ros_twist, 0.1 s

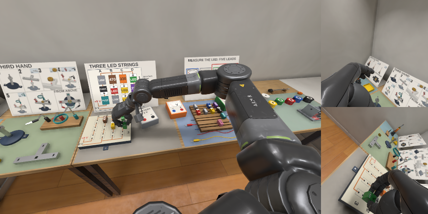R 492 -42 109, 14 -5 -99, 31 95 -1, 12, tips 15 33 124, 24 60 125, 6 60 125, -10 43 56, -22 42 51. L 435 369 440, 77 -22 -60, -50 -79 -35, 96, tips 15 12 123, 21 -106 124, 4 -106 125, -13 -107 122, -28 -104 102. Base. Head -25 40. Camera 100 -35 560, 65 -33 -69, -43 -90 3

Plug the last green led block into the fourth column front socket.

right_twist: {linear: {x: 0.027, y: 0.046, z: -0.105}, angular: {x: 0.07, y: -0.02, z: 0.09}}
right_gripper: {position: 0.000}
right_thumb: {thumb_x: 0.000, thumb_y: 0.000, thumb_z: 0.000}
right_index: {index_x: 0.000, index_y: 0.000, index_z: 0.000}
right_middle: {middle_x: 0.000, middle_y: 0.000, middle_z: 0.000}
right_ring: {ring_x: 0.000, ring_y: 0.000, ring_z: 0.000}
right_little: {little_x: 0.000, little_y: 0.000, little_z: 0.000}
left_twist: {linear: {x: 0.000, y: 0.000, z: 0.000}, angular: {x: 0.00, y: 0.00, z: 0.00}}
left_gripper: {position: 0.096}
left_thumb: {thumb_x: 0.000, thumb_y: 0.000, thumb_z: 0.000}
left_index: {index_x: 0.000, index_y: 0.000, index_z: 0.000}
left_middle: {middle_x: 0.000, middle_y: 0.000, middle_z: 0.000}
left_ring: {ring_x: 0.000, ring_y: 0.000, ring_z: 0.000}
left_little: {little_x: 0.000, little_y: 0.000, little_z: 0.000}
cmd_vel: {linear: {x: 0.000, y: 0.000}, angular: {z: 0.00}}
head: {pan: 0.00, tilt: 0.00}
